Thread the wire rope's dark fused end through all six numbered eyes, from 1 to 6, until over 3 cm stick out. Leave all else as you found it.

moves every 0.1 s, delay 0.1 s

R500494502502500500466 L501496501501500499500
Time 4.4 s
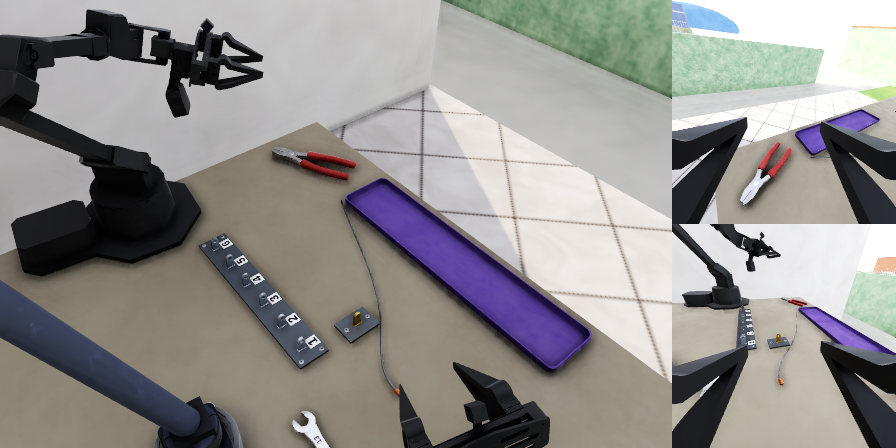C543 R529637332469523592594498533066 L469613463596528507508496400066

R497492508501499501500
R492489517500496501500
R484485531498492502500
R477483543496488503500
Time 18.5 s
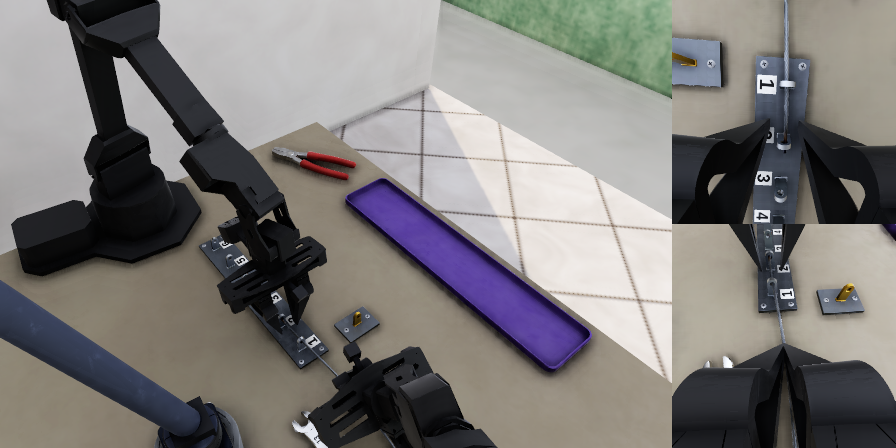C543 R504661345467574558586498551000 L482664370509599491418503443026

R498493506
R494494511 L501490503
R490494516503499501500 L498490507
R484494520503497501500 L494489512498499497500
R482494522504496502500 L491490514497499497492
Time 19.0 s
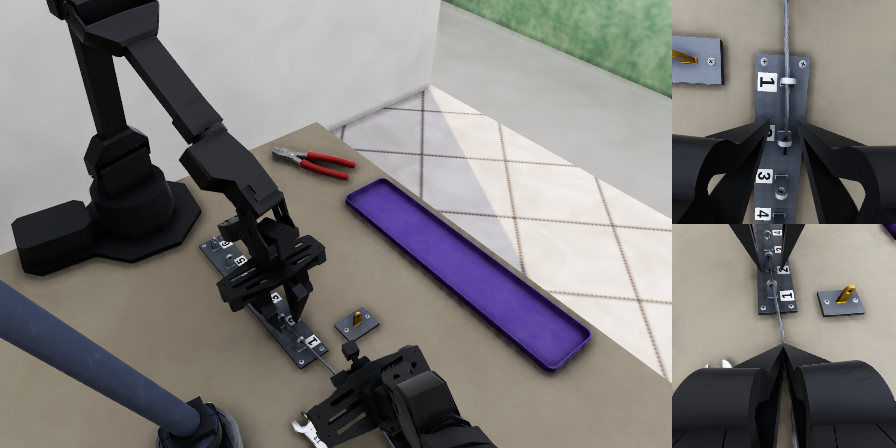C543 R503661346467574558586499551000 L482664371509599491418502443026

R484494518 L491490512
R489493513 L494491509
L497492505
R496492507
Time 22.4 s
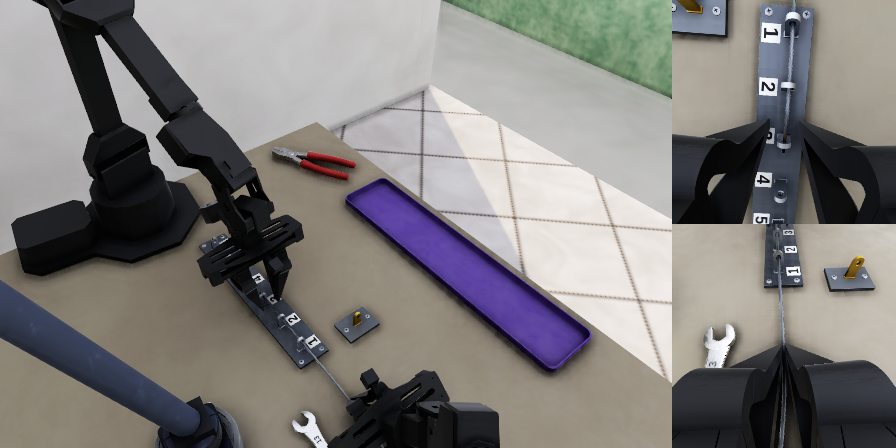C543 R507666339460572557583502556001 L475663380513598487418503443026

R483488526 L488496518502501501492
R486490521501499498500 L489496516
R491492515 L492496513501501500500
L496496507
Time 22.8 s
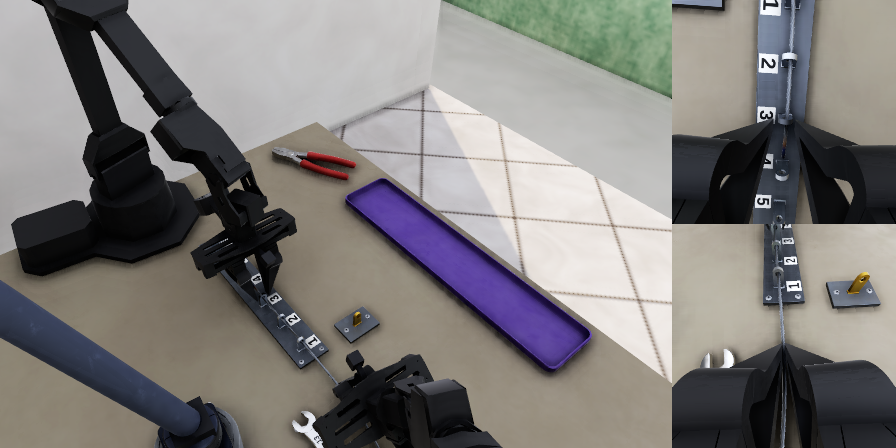C543 R503664345461573556584502555001 L471663385511599489418503444018

hold
hold
L501495501499500499482
hold
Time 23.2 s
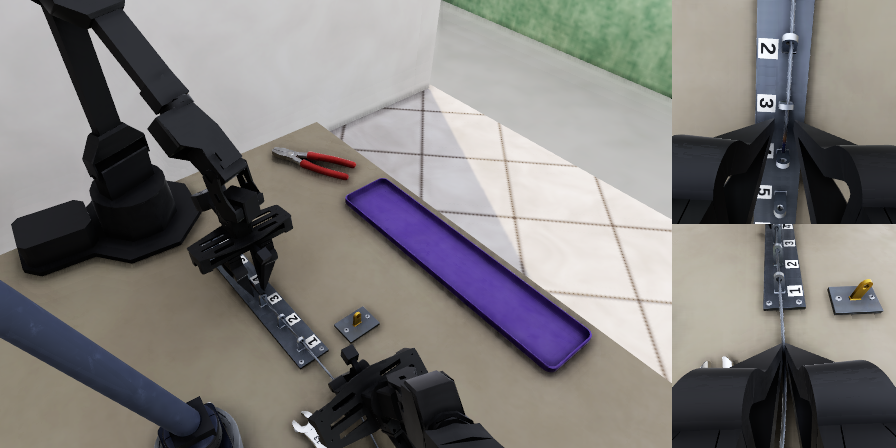C543 R502664346462574555583501556001 L470664386510599490417503444018

hold
hold
hold
hold
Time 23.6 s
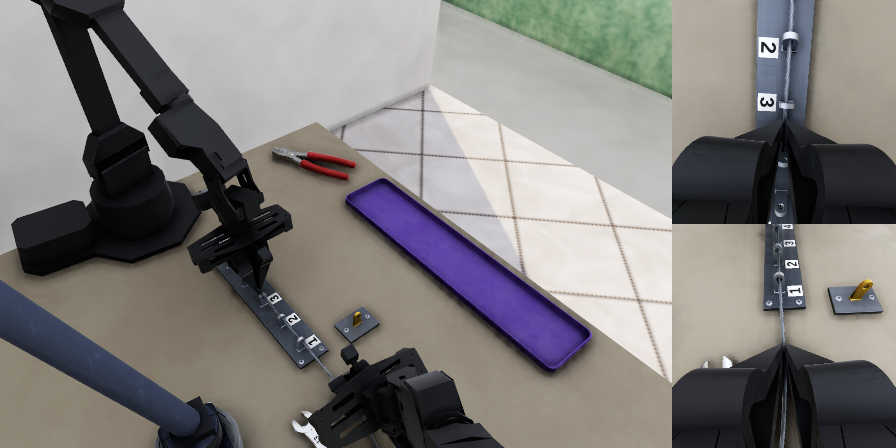C543 R502664346462574555583501556001 L469664386510599490417503444001

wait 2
R499493507 L500495500
R498493508 L499495500499500498500
R497493510 L498495502
R495493511 L498495503
R494493512 L497495506
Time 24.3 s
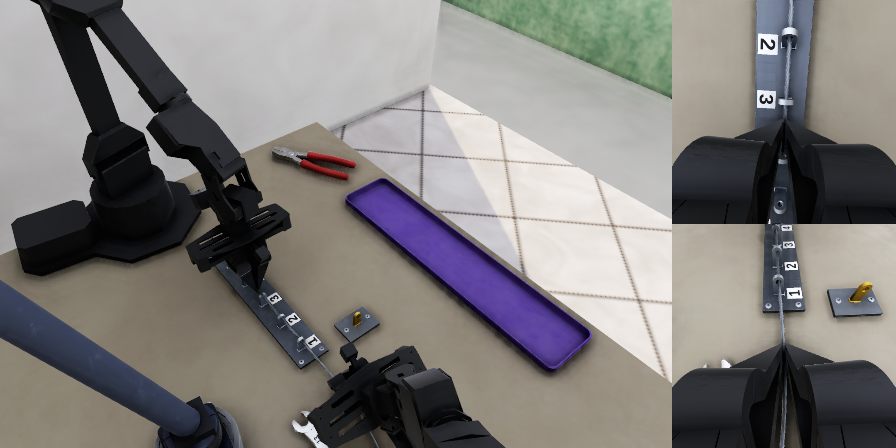C543 R502664346462574555583501556001 L469664387510599490417503444001

R492492514 L496495508498499498500
hold
R495493510 L499496504
hold
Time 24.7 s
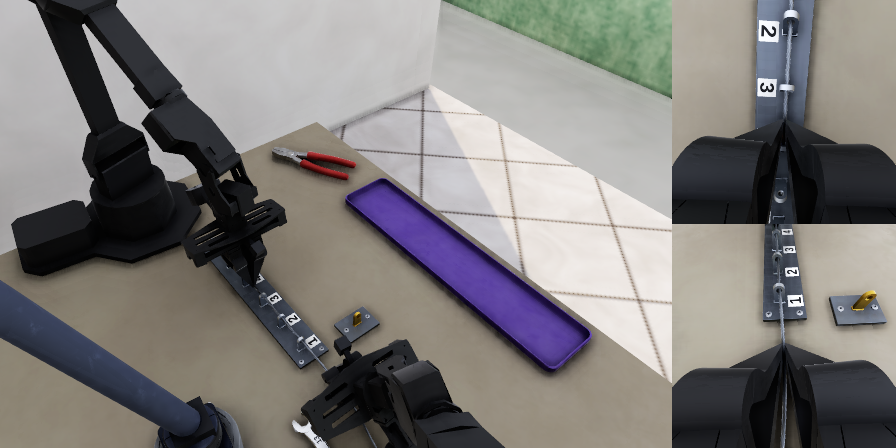C543 R500664348462574555583502556001 L467663389510599490418503443001

hold
hold
L502496499499500499525
hold
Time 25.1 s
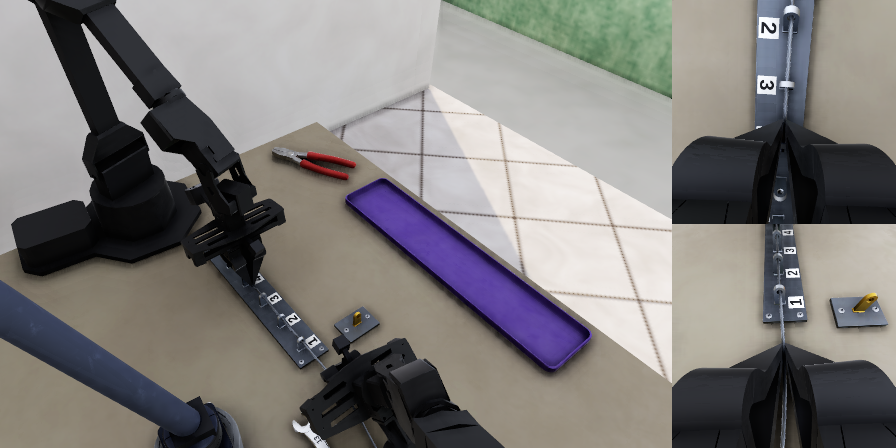C543 R499664349462574555583501556001 L467663390510599490418503443001

hold
hold
hold
hold
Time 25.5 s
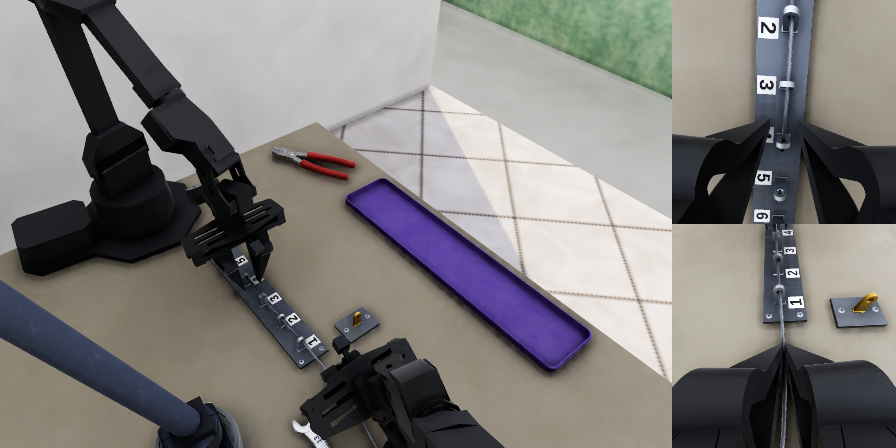C543 R499664349462574555583501556001 L467663390510599490418503443026

R499493507 L502496500
R495492511502500499500 L500496503499499498500
R491491516501500499500 L497496507
R485490520500499498500 L494496511
R482490522499498498500 L492496514499499498492
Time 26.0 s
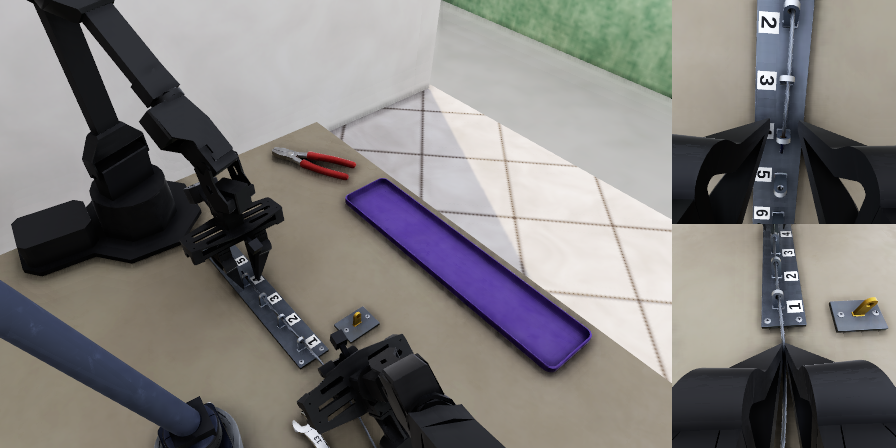C543 R498663351462575555584502555001 L466664391510599490418503443026

R486491519 L492497513
R490492514 L493497510
L496497506
hold
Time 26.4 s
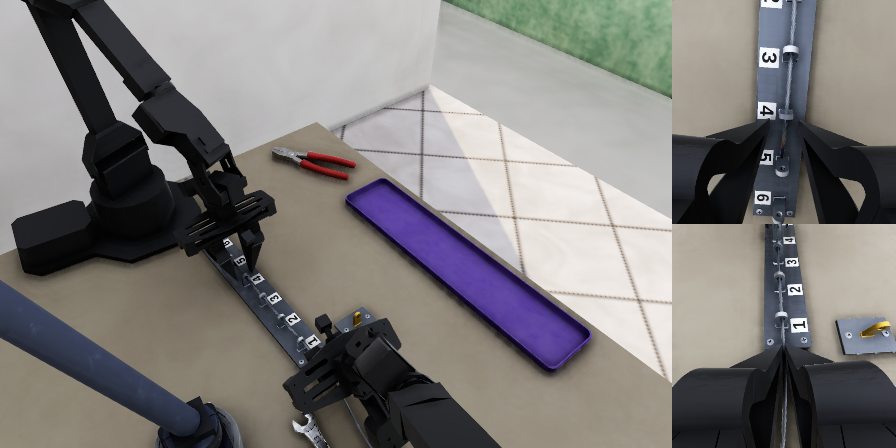C543 R494663355463577553583502556001 L463664395511599490418503443021

hold
R498493505502499500523 L502497499498500499482
hold
hold
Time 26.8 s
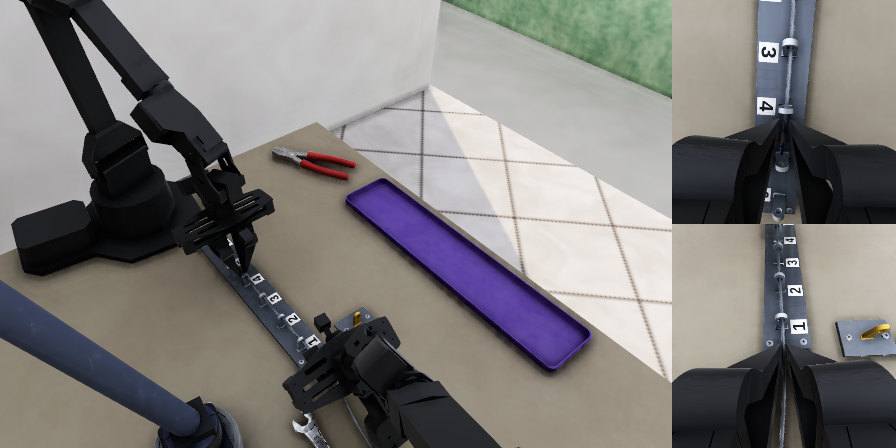C543 R494663355463577552583501556008 L462664395510599490418503443004

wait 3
R498492505502500501500
hold
hold
R507490495504501501512 L499496503
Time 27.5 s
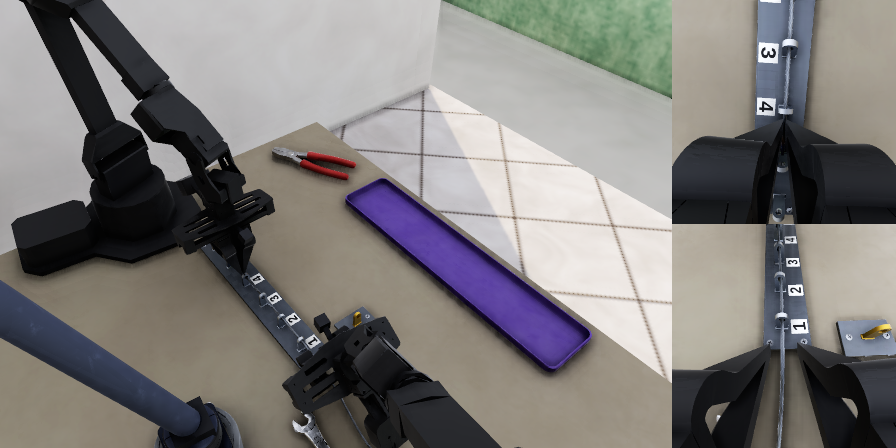C543 R494663355463577552582501557024 L462664395510599489418502443001

R517488484505501502500 L496496506
R529488470506501503500 L493496510499499499500
R537485464507503506500 L492497511
R535488465506504507500 L494497509
